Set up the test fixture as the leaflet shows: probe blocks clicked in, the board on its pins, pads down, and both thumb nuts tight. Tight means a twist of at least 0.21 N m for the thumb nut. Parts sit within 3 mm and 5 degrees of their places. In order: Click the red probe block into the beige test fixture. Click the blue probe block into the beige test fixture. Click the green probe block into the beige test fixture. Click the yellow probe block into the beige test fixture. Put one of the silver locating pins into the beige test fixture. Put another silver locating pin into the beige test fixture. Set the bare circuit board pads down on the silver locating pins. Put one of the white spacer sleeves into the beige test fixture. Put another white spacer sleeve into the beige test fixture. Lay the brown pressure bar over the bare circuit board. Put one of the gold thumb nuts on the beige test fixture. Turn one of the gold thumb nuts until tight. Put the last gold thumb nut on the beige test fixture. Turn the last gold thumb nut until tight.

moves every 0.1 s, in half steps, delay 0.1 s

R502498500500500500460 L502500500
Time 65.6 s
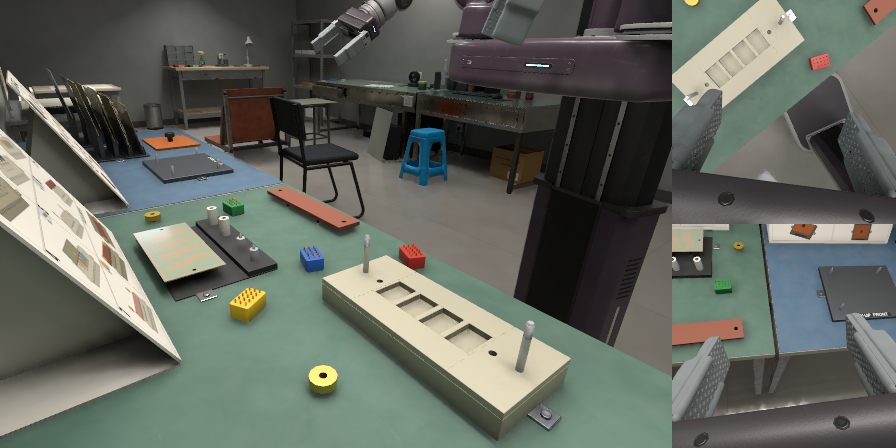C523 R497503519426559469445473579093e557406516 L546498371475596513522493597094e598391391

R505504490500498498500 L507500489500498502500
R510512473501492492500 L516498477498496506500
R518524452505486488500 L531498456499494512500
R527536432507482483500 L545498436499492518500
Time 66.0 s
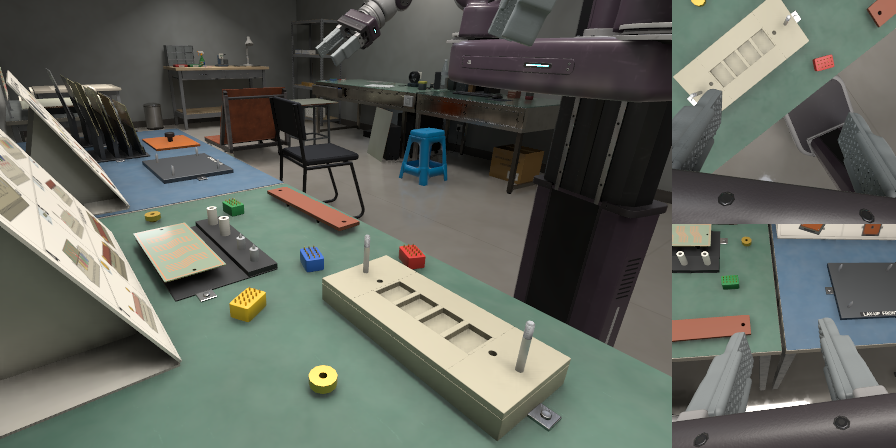C523 R499506514430563465440475576054e556405514 L549498367470595512520494598094e601391390

R532544417510478479500 L556498422500490522500
R535548411512476477500 L560496413498488522500
R537548407514474479500 L560496413496486522500
R537550409516474479500 L554498422496488520500
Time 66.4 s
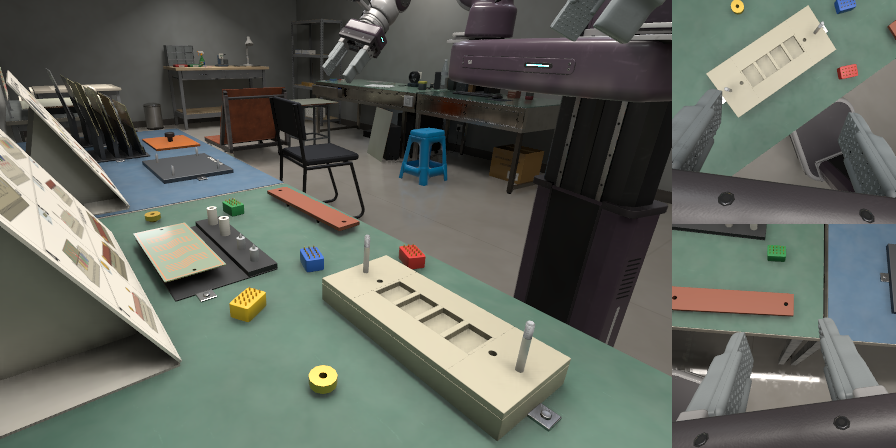C523 R505517495448576461424480562054e552406507 L561497350454588509512497599094e605392385

R537550409516474479500 L549498430497490516500
R537550409517474481500 L540498443497490512500
R535550409515474485500 L529498460497492510500
R535548409511474487500 L520500474498496506500
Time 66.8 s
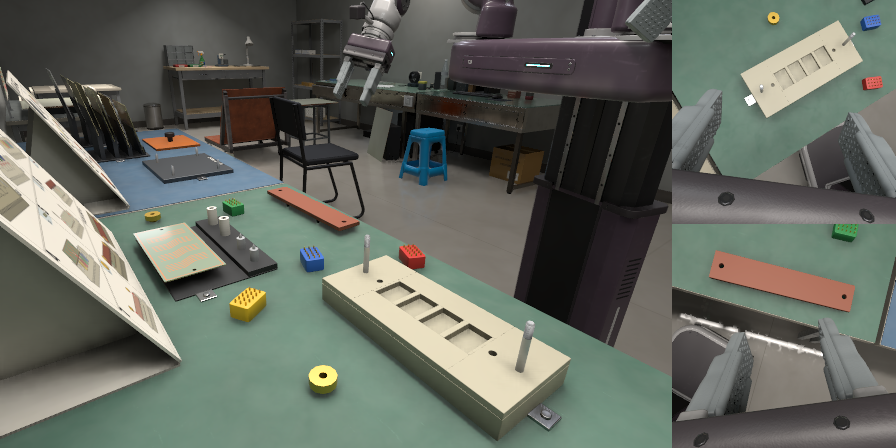C523 R513529472469588463410485542054e547410494 L570497337443582503506500600094e608394377

R533548409507474489500 L511498487
R531546411505474492500 L504498496
R531546409502476494500
R533546405496476496500
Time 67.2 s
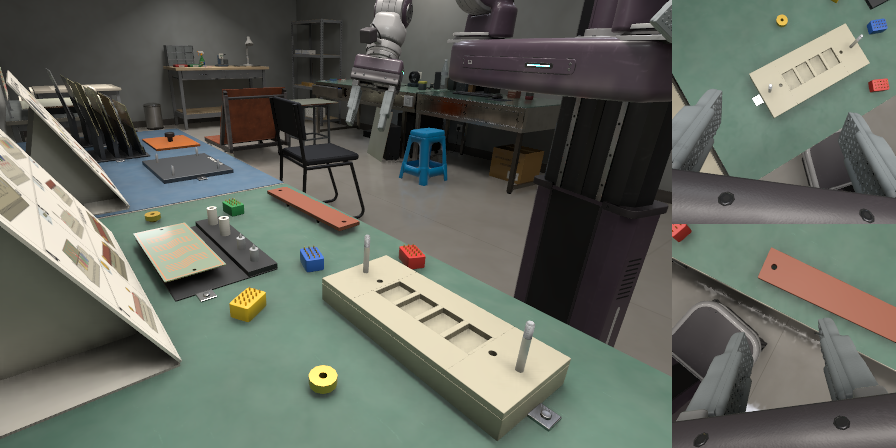C523 R519538455480591463404489526054e543418480 L571497335443582503505500600094e609395376

R533546405492476497500e477548434
R531544405488474497500
R531544405486474497500
R531544403484474497500
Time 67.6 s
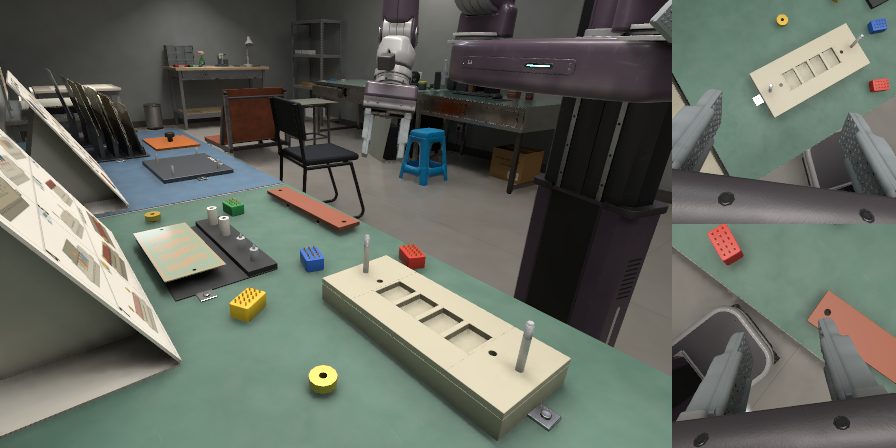C523 R526549434490589455401493508054e540429465 L571497335443582503505500600094e609395376

R531544403482476495500
R533542403481476493500
R531542407483476493500
R528540418483478493500
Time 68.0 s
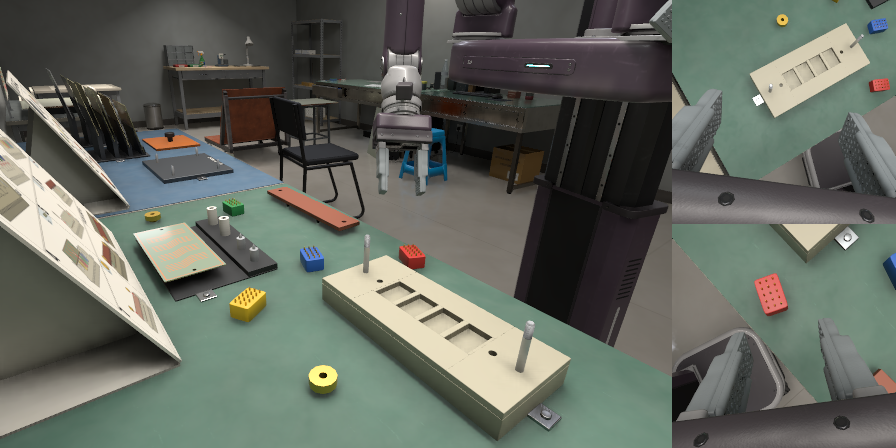C523 R533559414502583445401496490054e538442452 L571497335443582503505500600094e609395376

R523538434487482493500
R514534453489488493500
R508530471494492494500
R503524488496496498500
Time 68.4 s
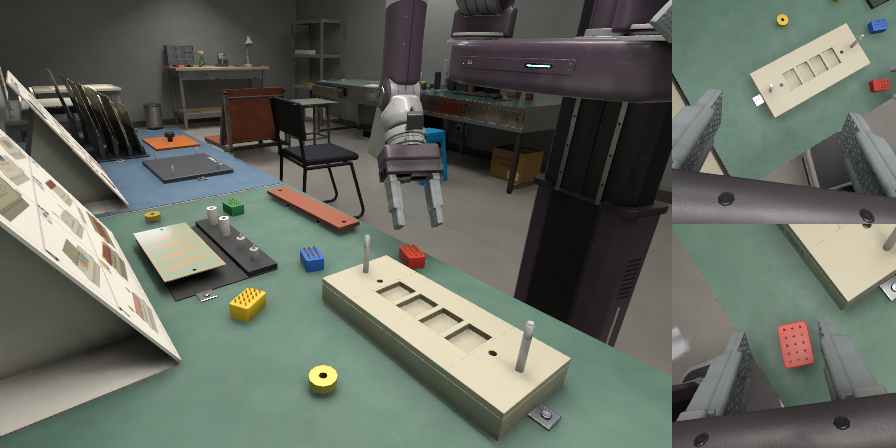C523 R537568402513579441402500480054e537453445 L570497335443582503505500600094e609395376

R500514498
hold
R498498502
hold
hold
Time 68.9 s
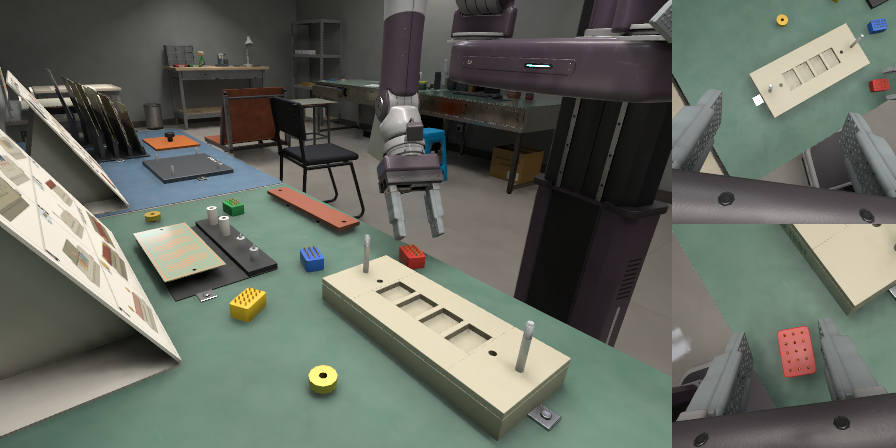C523 R537569402512579440402500480054e537455444 L571497335443582503505499600094e609395376

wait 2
R500498504 L500496506
R500496504
L502498506
hold
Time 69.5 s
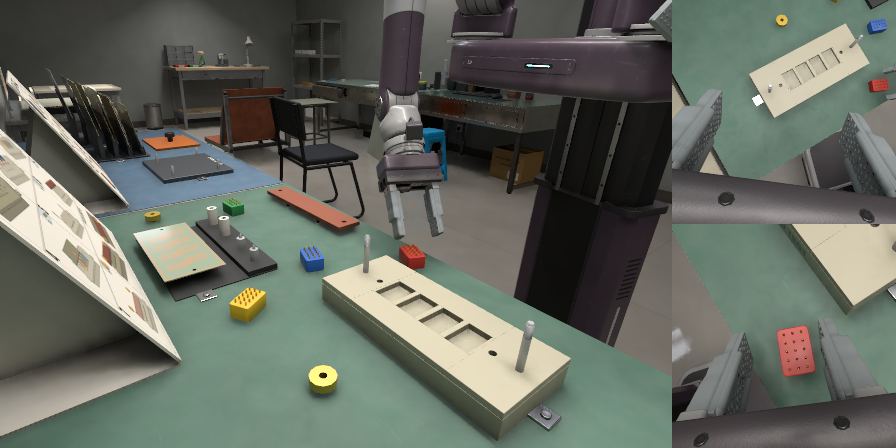C523 R537569402512579440402500480054e536454444 L571497336443582503505500600094e609395377

hold
R496512500500498500500
R490524501
R492528501498498500500
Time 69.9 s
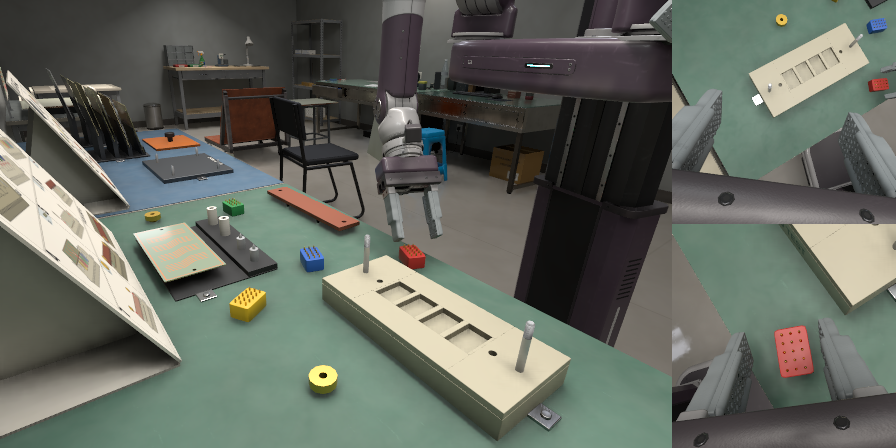C523 R535572402513579440402500479054e535457444 L571497336443582503505500600094e609395377

R496526502498498500500
R500520502
R502514502
R502508502
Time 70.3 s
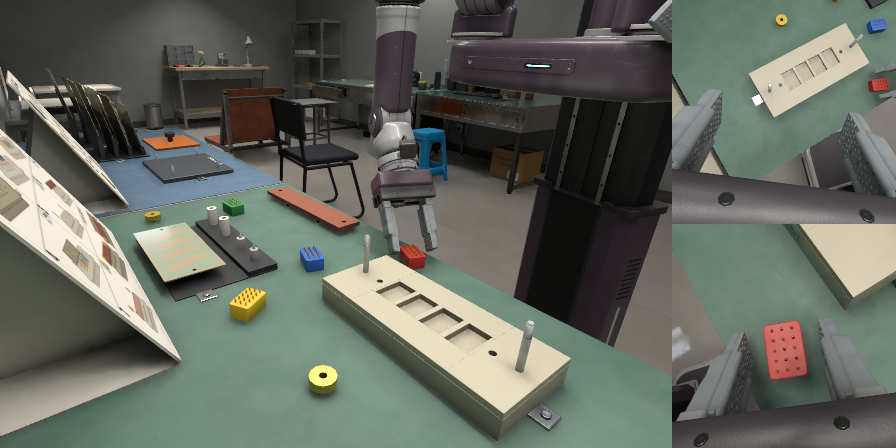C523 R535577401514579440402500478054e534462444 L571497336443582503505500600094e609395377

hold
hold
hold
R500498504500500500466
hold
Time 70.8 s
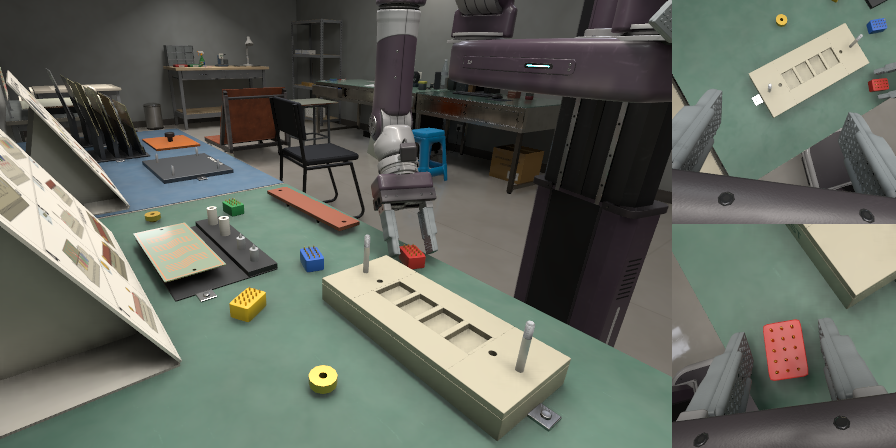C523 R535577402514579440402500478045e534463444 L571497336443582503505500600094e609395377

R500498502
hold
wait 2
R500480502
R502460500500502500500
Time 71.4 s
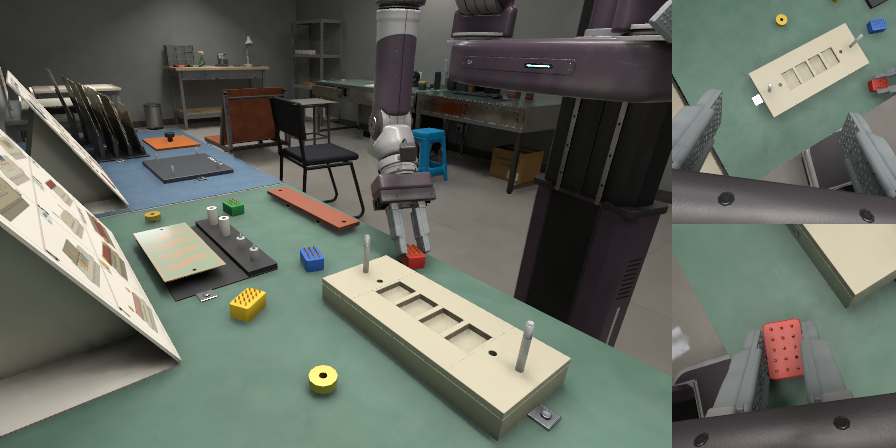C523 R535577402514579440402500478029e534461444 L571497335443582503505500600094e609395377

R502438496504506502500
R501424488508510501500
R502432478512516501500
R502448470516522501500
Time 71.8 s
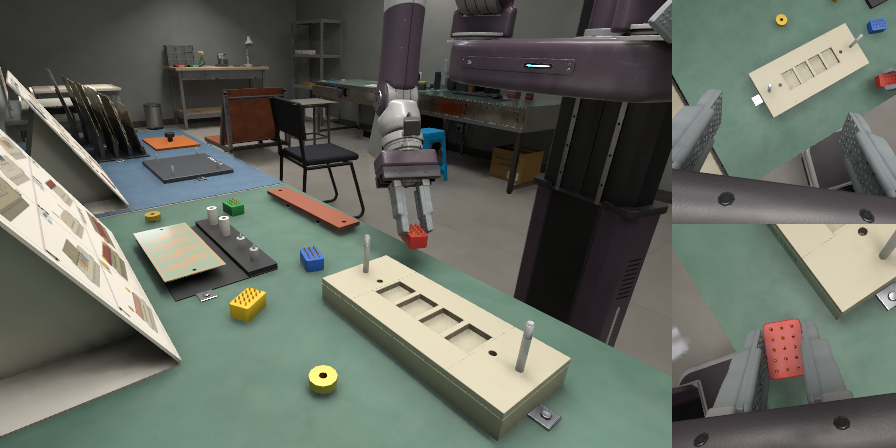C523 R535563399509581442401500484029e540446443 L571497336443582503505499600094e609395377

R501468462520526502500
R501484460522528500500
R501494460522530500500
R501498460520532498500
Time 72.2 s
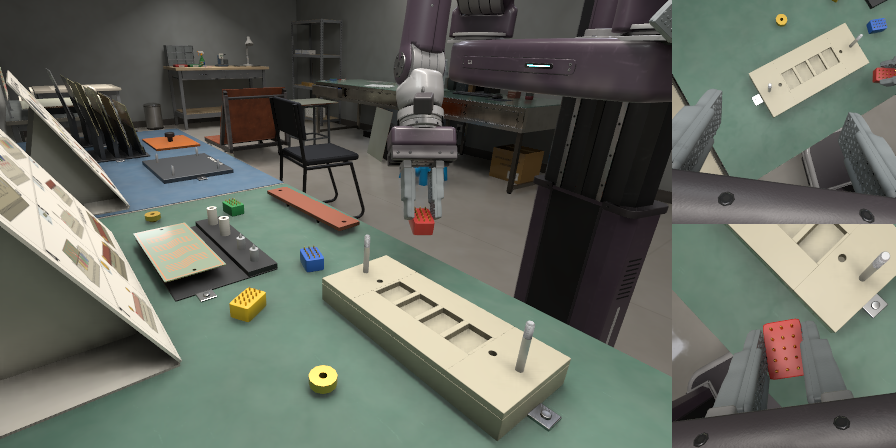C523 R535557391499589455400500504029e549440436 L571497335443582503505500600094e609395377

R502500454516534499500
R502502452514534499500
R502502450508534497500
R502502446502536500500
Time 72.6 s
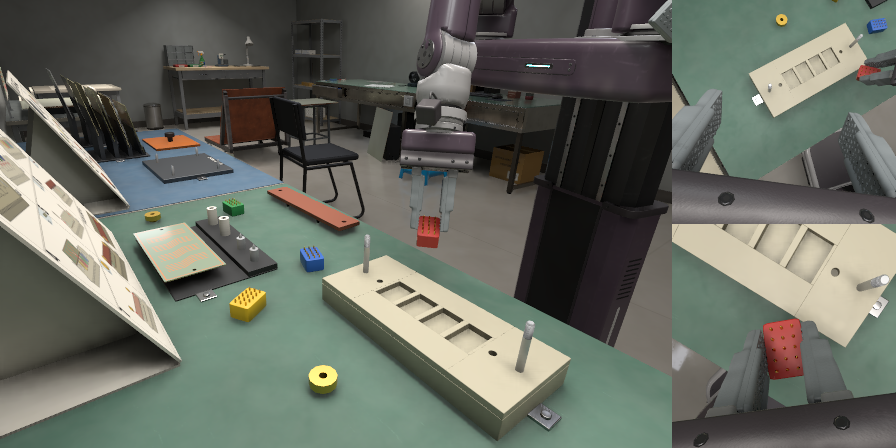C523 R535559379490594469405500532029e553441425 L571497336443582503505500600094e609395377

R502500444494536502500
R502498446490536505500
R500498448486534507500
R500498450483532511500
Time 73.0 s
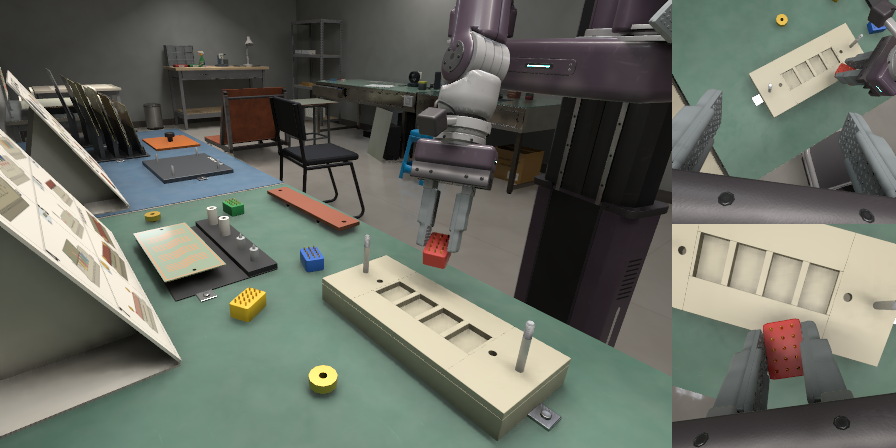C523 R535559367478592468417500556029e560450425 L571497336443582503505500600094e609395377

R498498450481530513500 L500498502
R498498452481530515500
R499500456483528515500
R497502462485524515500
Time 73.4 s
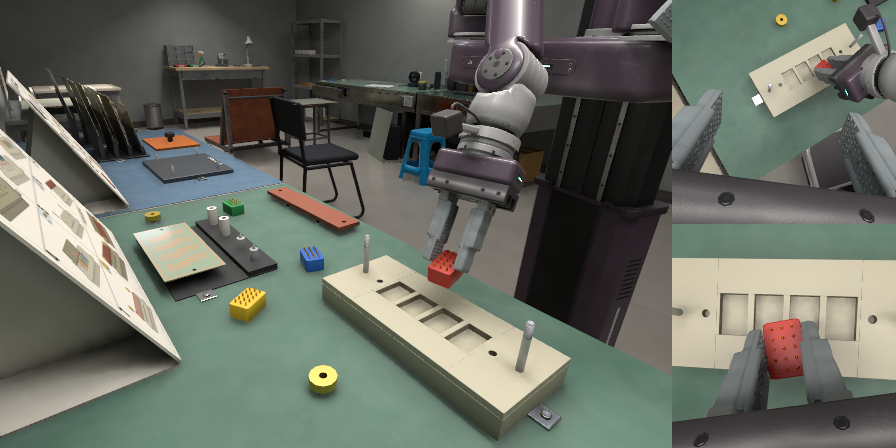C523 R535559358463586464430500571029e567463427 L571497336443582503505500600094e609395377

R498508468489520513500
R498512476491516511500
R499516488494508506500
R500516498496502504500
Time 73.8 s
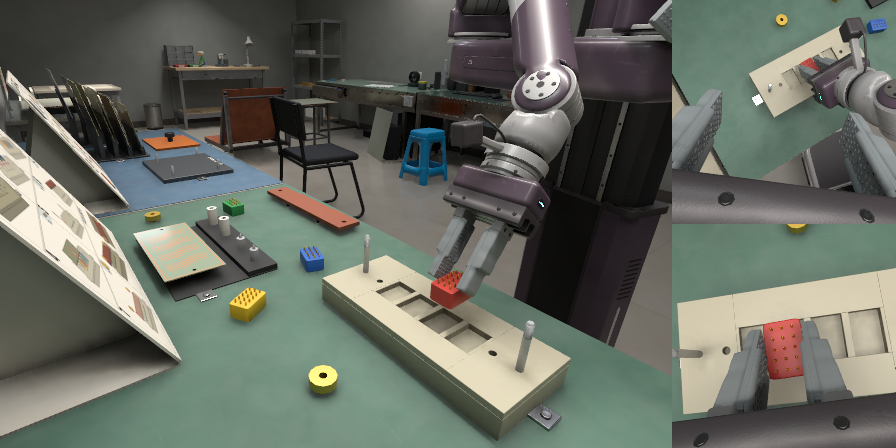C523 R534562351451580464441500581029e570473425 L571497335443582503505500600094e609395377

R500510502
R500504502500500500500
hold
hold
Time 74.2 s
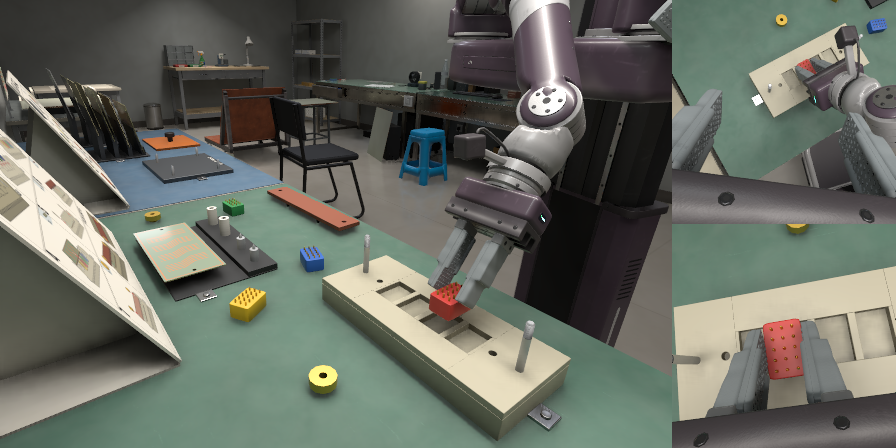C523 R534564351450579464441500581029e571475425 L571497336443582503505500600094e609395377

hold
Re500496494
Re499486486
Re499480482 Le500496494
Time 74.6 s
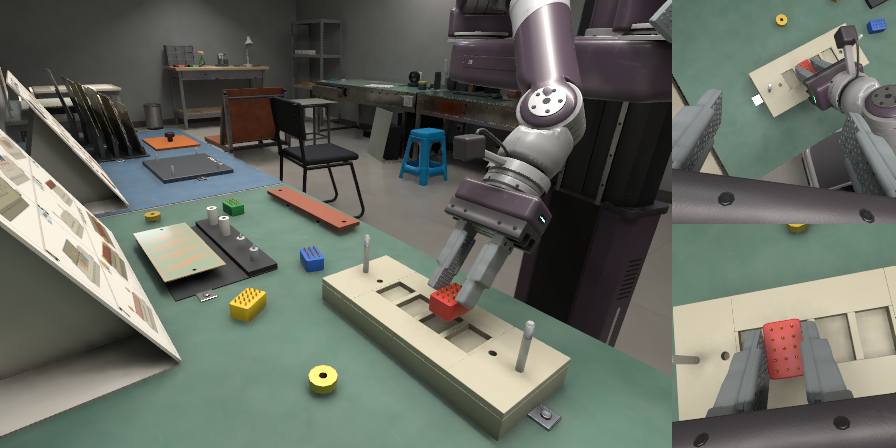C523 R534564351450579464441500581029e570473424 L571497336443582503505499600094e609394376

Re499480482 Le500500498
R498500504
R496500504e498496494
R494502504e498502496
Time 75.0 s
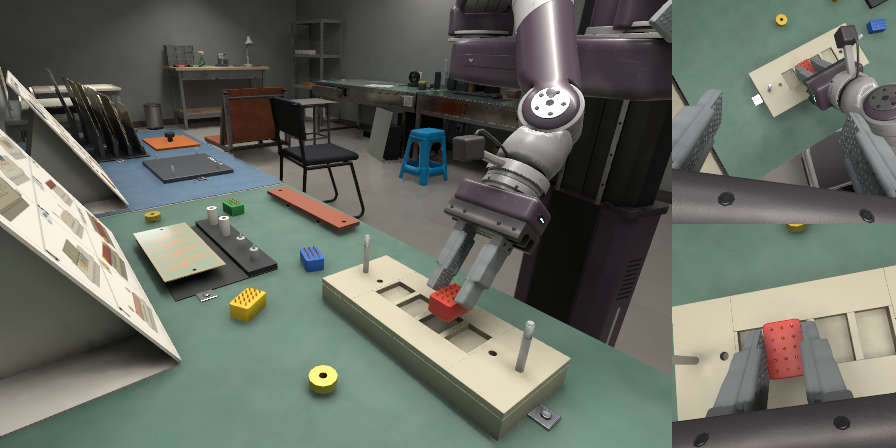C523 R534564351450579464441500581029e570470422 L571497336443582503505499600094e609394376

R494504504e498506498
R492506503498500502500e498510500
R494506502e498510500
R496508504e500508496
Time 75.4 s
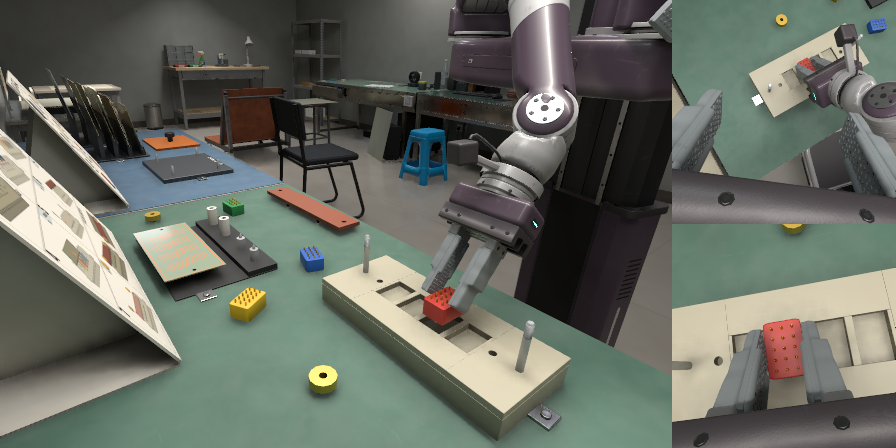C523 R532566351450578464441500581029e569472422 L571497335443582503505500600094e609395377

R498508504e500508496
R500508502
R502508502
R502508504
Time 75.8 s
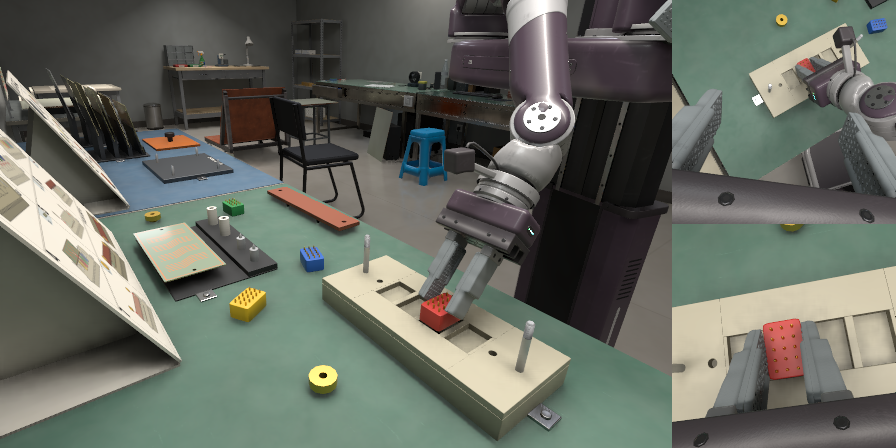C523 R532568351450578464441500581029e569474421 L571497335443582503505500600094e609395377

R500508502
R500508502
R500508502
R500510504
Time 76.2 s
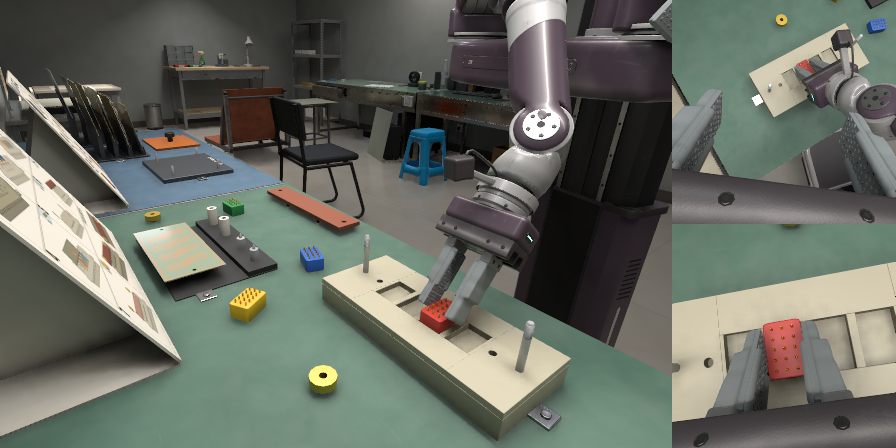C523 R532570351449578464441500581029e569475421 L571497336443582503505500600094e609395377

R500514504
R500520504
R500524504
R500528504
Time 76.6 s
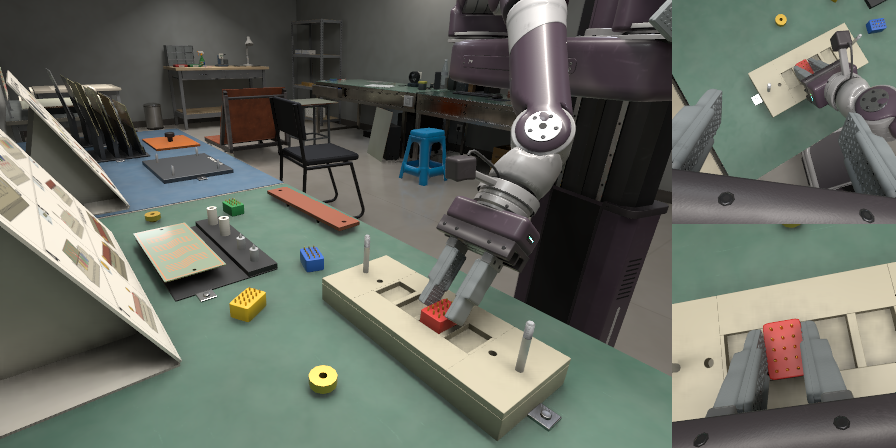C523 R532570351448577463442500581029e569476421 L571497336443582503505500600094e609395376

R498500498500500500500
R498500502502500498500
hold
hold
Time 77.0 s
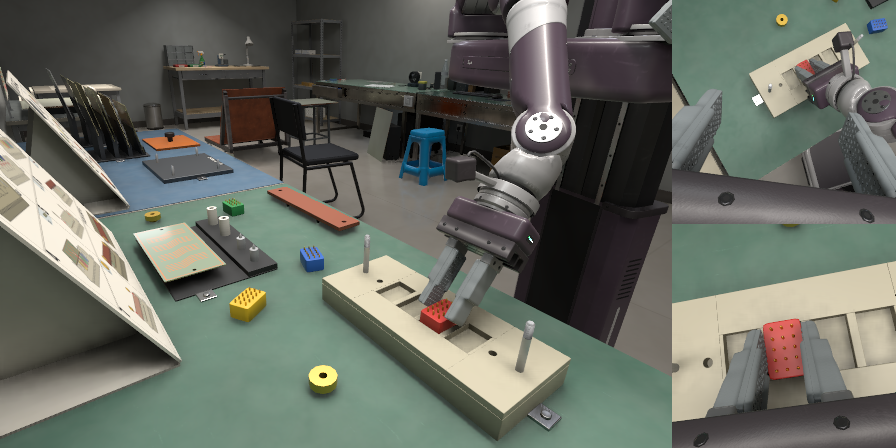C523 R532570351449578464442499581029e569476421 L571497335443582503505500600094e609395377

hold
hold
R500498502
R500496502502500498500
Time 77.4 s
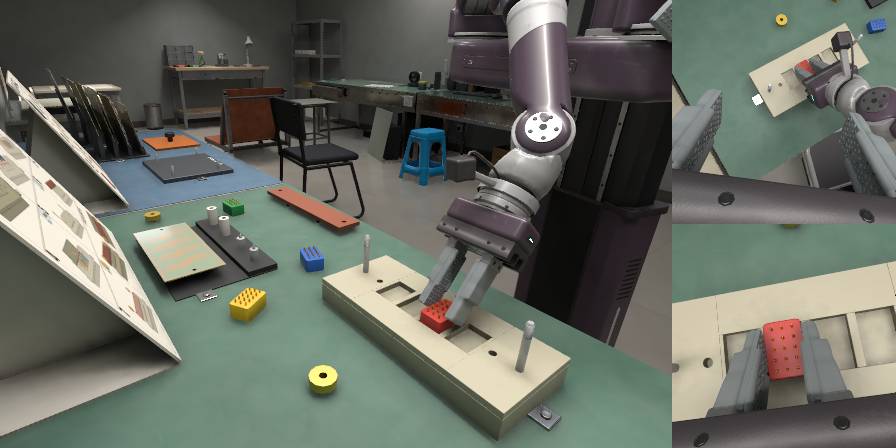C523 R532570351449578464442499581029e569476421 L571497335443582503505500600094e609395377

hold
R500494502
hold
hold
R500498502500500500500
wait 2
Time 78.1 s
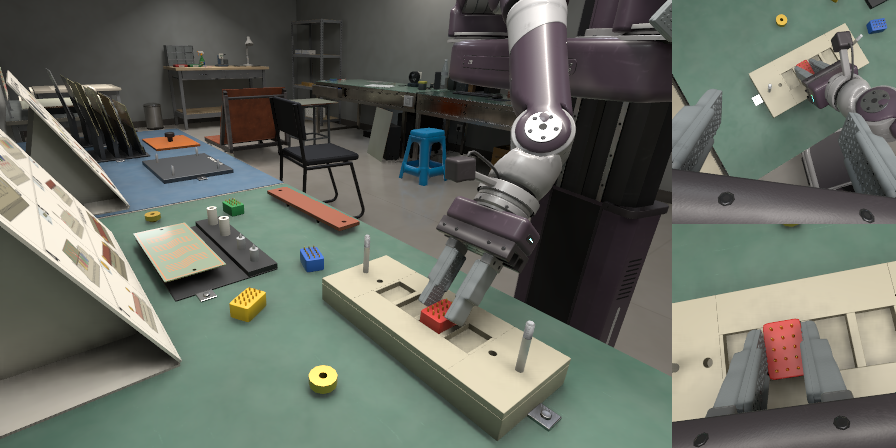C523 R532570351449578464442499581029e569476421 L571497336443582503505500600094e609395377

hold
R500498502500500500525
hold
hold
hold
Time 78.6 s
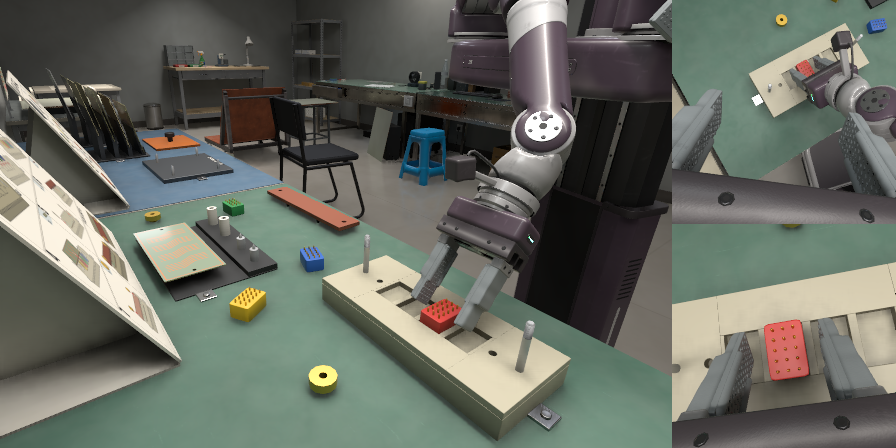C523 R532570351449578464442499581054e569476421 L571497335443582503505500600094e609395377

R500492504
R500474504500500498500
R497456508500496498500
R489442515500490498500
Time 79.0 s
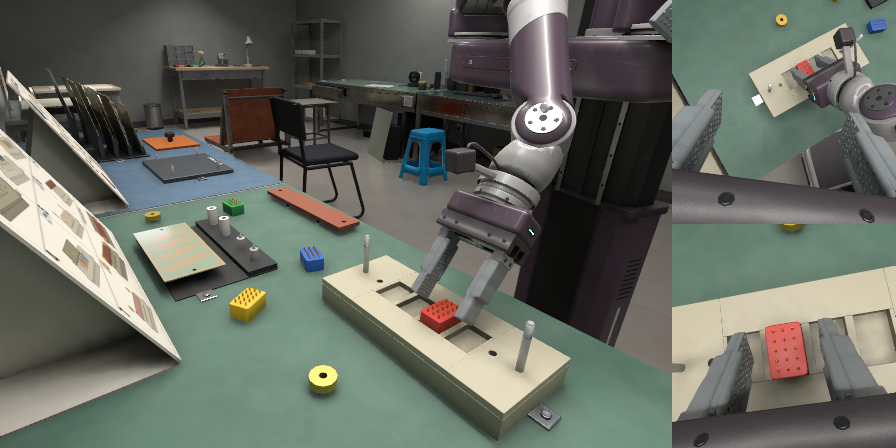C523 R532565352450578463441500580054e569471422 L571497335443582503505499600094e609395377

R480442526500482500500
R469452536500474500500
R463466543500468500500
R460476549502464500500
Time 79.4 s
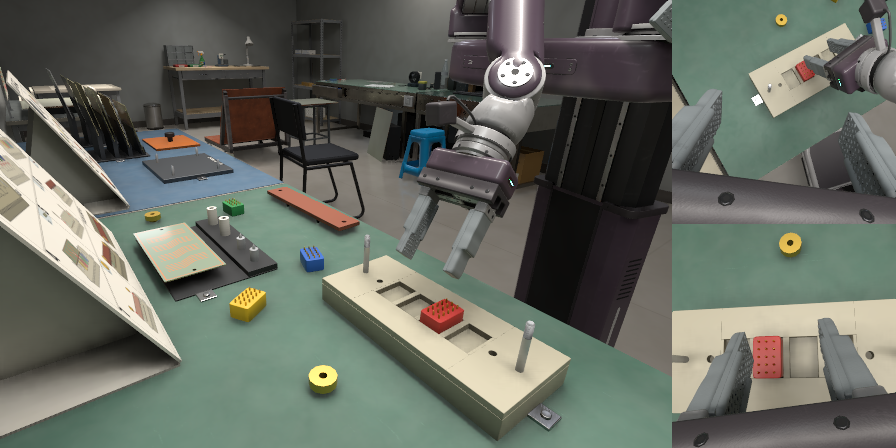C523 R525554360459578453425500566054e563459431 L571497336443582504505499600094e609395377

R460484549502464500500
R460486549500464500500
R462488549500464500500
R464490551500464500500
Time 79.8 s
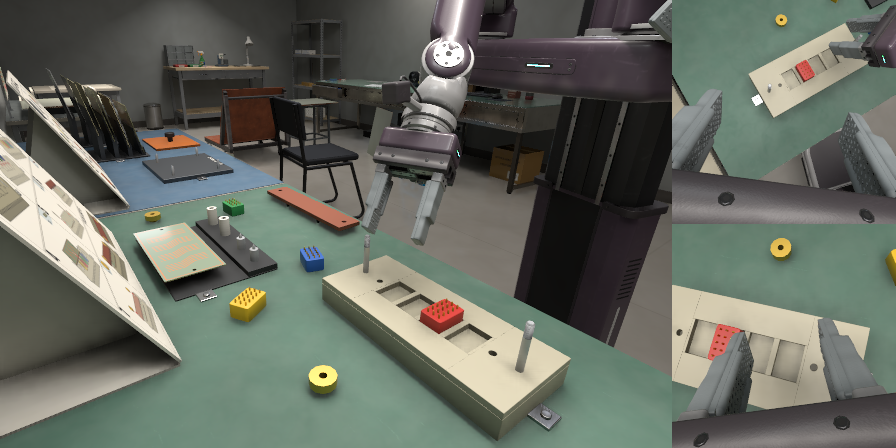C523 R516552370473579444410500543054e556458445 L571497336443582504505499600094e609395377

R462490551500464500500e467500547
R462488551500464500500e460488531 Le500500496
R462488549500464500500e456482521 Le500502498
R460488549500464500500e449482516 Le500504500
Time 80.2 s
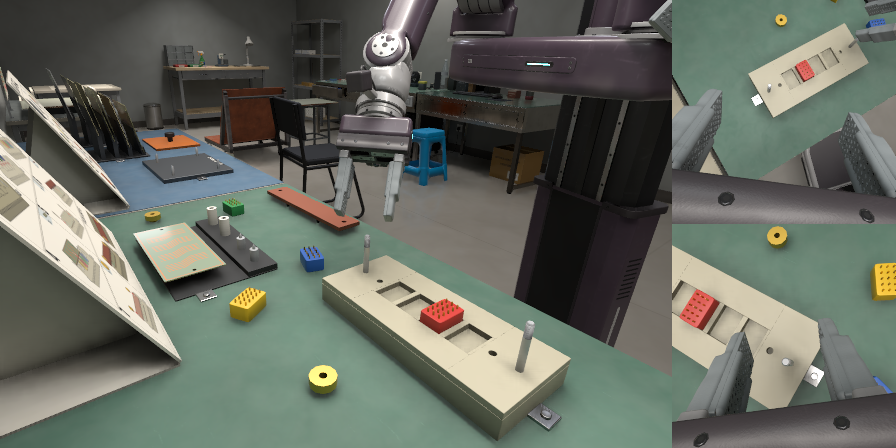C523 R509550380488579440402500520054e549456453 L571497336443582504505499600094e609395376

R460492549500466500500e445484510 Le500504502
R462498551500464500500e443494514
R464508551500464500500e445508514
R464518551500466500500
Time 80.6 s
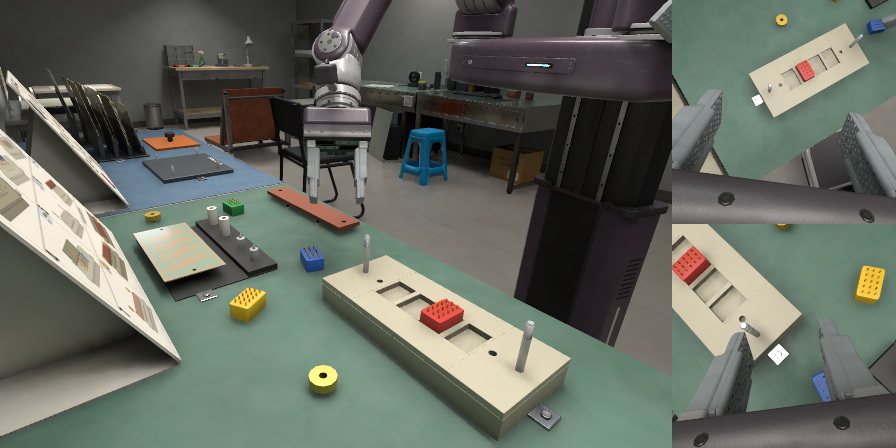C523 R501550390504579438400500493054e537455456 L571497335443582503505500600094e609395377

R467534547500470500500
R475550536500476500500
R482560527500482500500
R489556517
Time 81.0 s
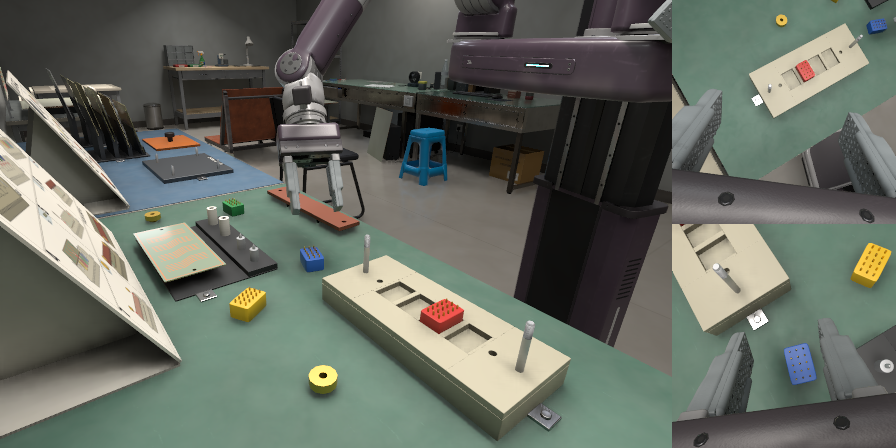C523 R495562399517578440404501473054e527465458 L570497336443582503505500600094e609395377

R497546508500496502500
R500532504
R500518502
R500506502
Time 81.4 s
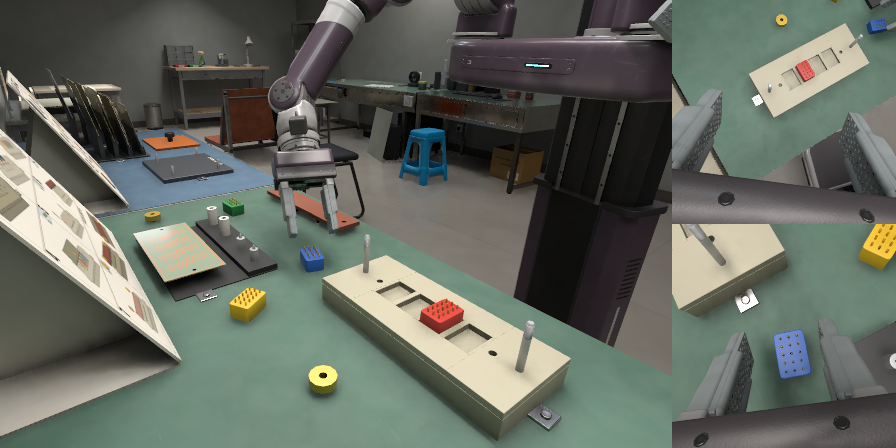C523 R494568399517579441404500472054e526472458 L571497336443582503505500600094e609395377

hold
hold
R500512502500498500500
R498526502502494500500
R498532504
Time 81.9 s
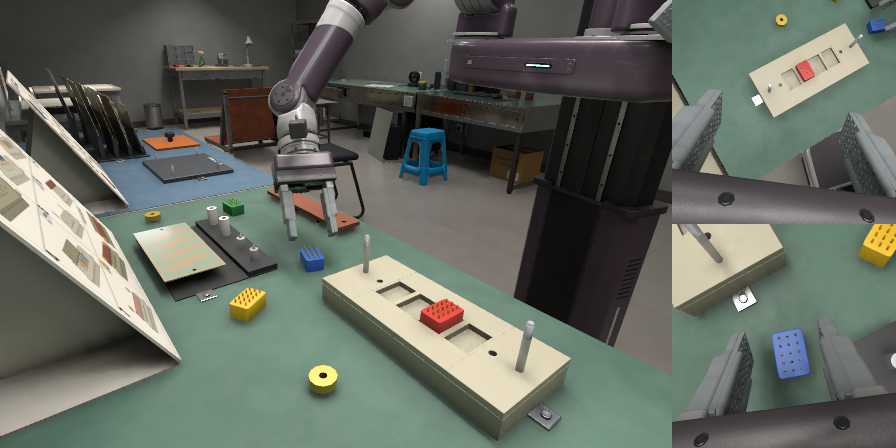C523 R494570399518579441404500471054e525475457 L571497336443582503505500600094e609395377

R500528502500498500500
R502522502
R502514502
R502508504
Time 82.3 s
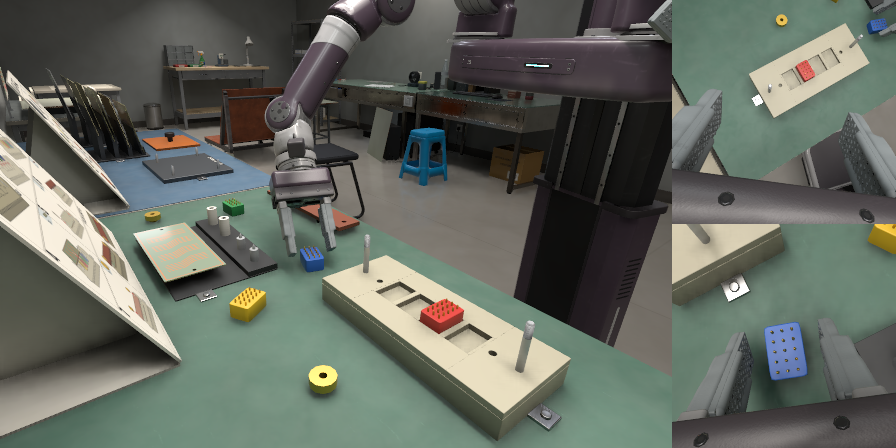C523 R494576399519579442405501469054e524480457 L570497335443582503505500600094e609395377

hold
hold
hold
R500498502500500500466
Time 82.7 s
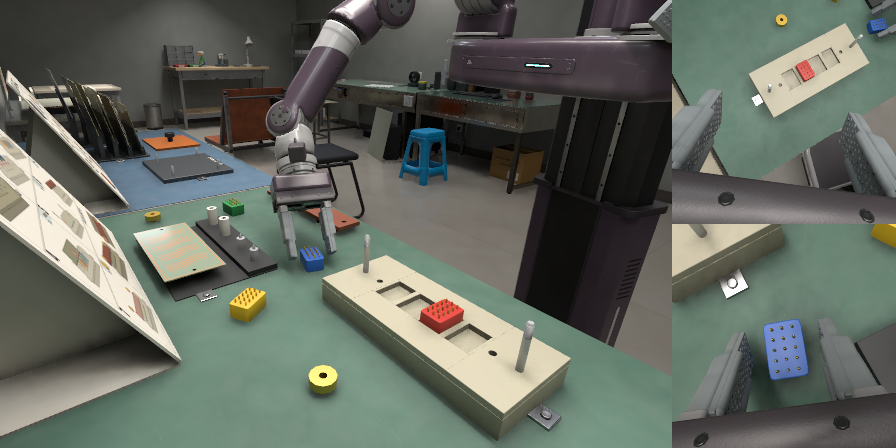C523 R494577399519579442405500469054e524480457 L570497336443582503505500600094e609395377

hold
hold
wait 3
R502480502
R504460500500502500500
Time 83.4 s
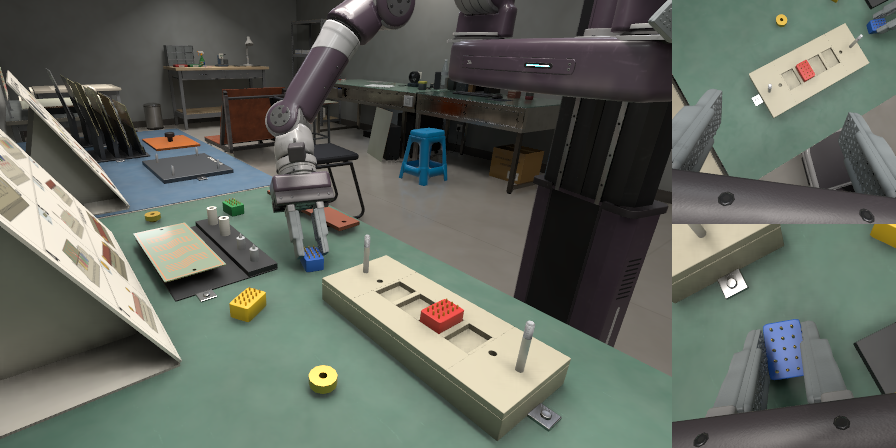C523 R494576399519579442405500469029e524479457 L570497335443582503505500600094e609395377

R508436495500508500500
R513424489498514500500e526434502 Le500502500
R518422479500522500500e538432501 Le500504500
R524434472500528500500
